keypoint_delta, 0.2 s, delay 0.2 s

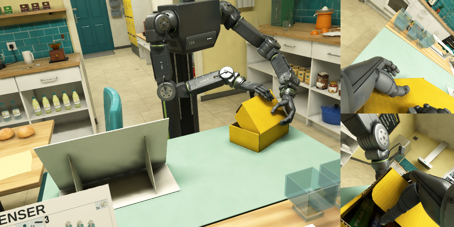R 360 480 1171, 37 86 -35, 62 -51 -60, 81, tips 13 -14 102, 18 88 104, 4 84 106, -11 83 102, -24 84 87. L 400 524 1092, -85 36 -39, -53 -51 68, 41, tips 20 -14 104, 17 -68 105, 4 -68 105, -11 -70 102, -23 -70 92. Base. Camera 636, -4 39 92, 99 11 0

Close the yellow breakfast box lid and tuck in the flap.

R502500497532473469464530534t501553500i499473503m500488500r500496500l501496502 L498502500496498505503504496t484506499i500500500m500500500r500502500l500500500 B500500500
